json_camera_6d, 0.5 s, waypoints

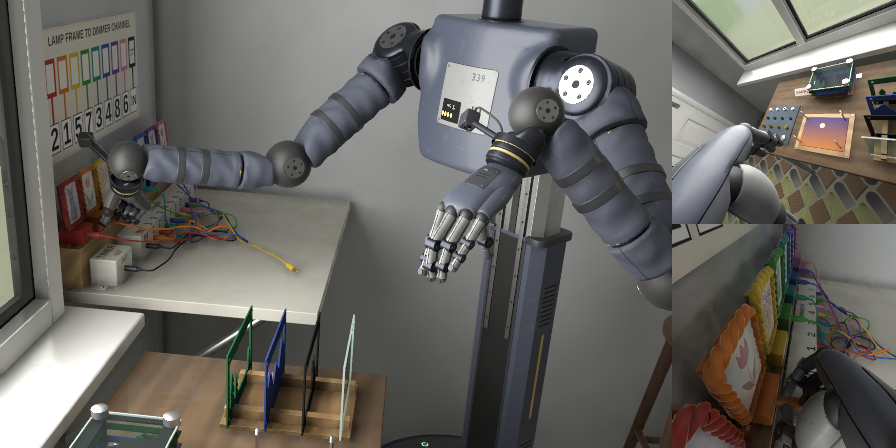R -473 2 1559, -54 78 33, 26 -22 94, 0, tips 14 37 105, 18 58 108, 7 45 62, -10 43 56, -22 42 51. L 167 49 1030, -5 94 34, 79 -17 59, 96, tips 15 12 123, 21 -106 124, 4 -106 125, -13 -107 122, -28 -104 102. Base. Camera 646, 5 -94 -34
{"right": {"position": [-0.473, 0.002, 1.559], "rotation": [-0.802, -0.591, 0.086, 0.263, -0.220, 0.939], "gripper": 0.000, "thumb": [0.014, 0.037, 0.105], "index": [0.018, 0.058, 0.108], "middle": [0.007, 0.045, 0.062], "ring": [-0.010, 0.043, 0.056], "little": [-0.022, 0.042, 0.051]}, "left": {"position": [0.167, 0.049, 1.030], "rotation": [-0.609, -0.298, 0.735, 0.792, -0.169, 0.587], "gripper": 0.096, "thumb": [0.015, 0.012, 0.123], "index": [0.021, -0.106, 0.124], "middle": [0.004, -0.106, 0.125], "ring": [-0.013, -0.107, 0.122], "little": [-0.028, -0.104, 0.102]}, "base": [0.000, 0.000, 0.000]}

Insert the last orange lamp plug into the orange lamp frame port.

{"right": {"position": [-0.469, 0.003, 1.559], "rotation": [-0.804, -0.588, 0.086, 0.263, -0.221, 0.939], "gripper": 0.007, "thumb": [0.015, 0.033, 0.106], "index": [0.018, 0.063, 0.108], "middle": [0.007, 0.045, 0.063], "ring": [-0.011, 0.042, 0.056], "little": [-0.021, 0.041, 0.051]}, "left": {"position": [0.166, 0.049, 1.029], "rotation": [-0.609, -0.297, 0.736, 0.792, -0.170, 0.587], "gripper": 0.096, "thumb": [0.015, 0.012, 0.123], "index": [0.021, -0.106, 0.124], "middle": [0.004, -0.106, 0.125], "ring": [-0.013, -0.107, 0.122], "little": [-0.028, -0.104, 0.102]}, "base": [0.000, 0.000, 0.000]}
